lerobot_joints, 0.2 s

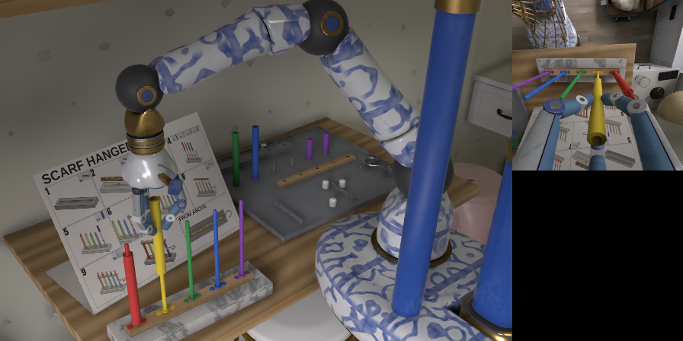R joints -39 33 41 81 -21 74 21, 258 462 245, -2 -1 -100, 50 87 -2, 12, tips 0 -15 146, 13 7 146, -11 6 146. Torso joints 587. Base. Camera -531 822 834, 70 -51 -49, -59 -81 0
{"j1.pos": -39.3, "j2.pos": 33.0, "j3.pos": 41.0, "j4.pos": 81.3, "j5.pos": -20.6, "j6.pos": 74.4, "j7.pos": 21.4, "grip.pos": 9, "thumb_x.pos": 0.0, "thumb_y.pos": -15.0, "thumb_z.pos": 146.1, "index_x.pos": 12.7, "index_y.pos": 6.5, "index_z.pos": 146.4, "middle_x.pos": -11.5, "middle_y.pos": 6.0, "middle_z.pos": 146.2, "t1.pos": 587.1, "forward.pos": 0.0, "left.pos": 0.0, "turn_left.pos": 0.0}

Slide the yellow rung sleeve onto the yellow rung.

{"j1.pos": -39.6, "j2.pos": 35.0, "j3.pos": 39.6, "j4.pos": 86.0, "j5.pos": -22.1, "j6.pos": 67.9, "j7.pos": 22.6, "grip.pos": 0, "thumb_x.pos": 0.0, "thumb_y.pos": -7.6, "thumb_z.pos": 143.0, "index_x.pos": 2.1, "index_y.pos": 0.1, "index_z.pos": 140.4, "middle_x.pos": -1.5, "middle_y.pos": 0.9, "middle_z.pos": 140.9, "t1.pos": 587.1, "forward.pos": 0.0, "left.pos": 0.1, "turn_left.pos": 0.0}
